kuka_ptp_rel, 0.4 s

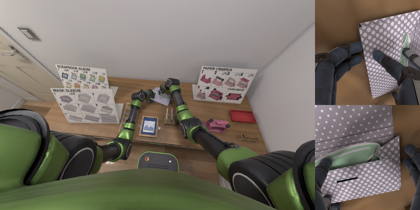R joints -18 30 63 25 -65 127, 659 -10 21, 4 -10 -99, -44 -89 7, 118, tips 0 -68 145, 12 66 147, -12 67 147. L joints -5 6 91 34 -47 139, 616 108 22, 27 -18 -95, 79 -53 32, 16, tips 0 17 146, 12 -16 147, -12 -16 147. Torso joints 637. Base. Head 6 60. Camera 99 7 826, 50 5 -87, 10 -99 0

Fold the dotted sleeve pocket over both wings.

R: PTP_REL {A1 -0.19, A2 0.35, A3 -0.57, A4 -0.04, A5 0.29, A6 0.09}
R: GRIP(117.9)
L: GRIP(14.2)
